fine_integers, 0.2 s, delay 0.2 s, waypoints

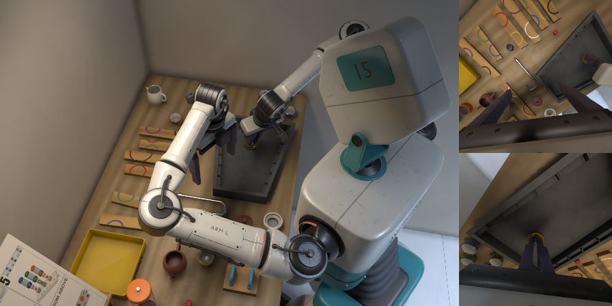R 478 -114 38, 32 -11 -94, 33 94 0, 10. L 425 117 175, 0 0 -100, 0 -100 0, 128. Base. Camera -119 640 1159, 43 -46 -78, -74 -67 -1
47829,-11418,3848,4681,27563,-765,1042,42492,11652,17466,31412,24,0,12800,0,0,0

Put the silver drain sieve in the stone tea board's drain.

47799,-11403,3383,4632,27563,-814,2142,42486,11666,17474,31411,23,2,12800,48,13,-8
